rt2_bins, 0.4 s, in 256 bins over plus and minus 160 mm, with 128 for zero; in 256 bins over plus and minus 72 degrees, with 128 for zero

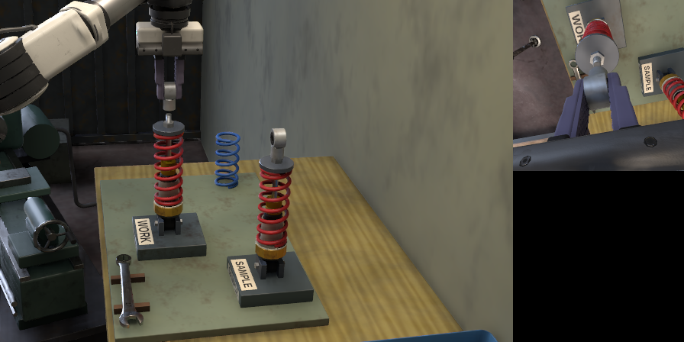R 677 15 329, 0 -1 -100, 99 14 0, 20. Base. Camera 709 -1298 798, 9 90 -43, 100 -8 5

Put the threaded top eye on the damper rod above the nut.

0 128 132 122 128 128 128 232 128 128 128
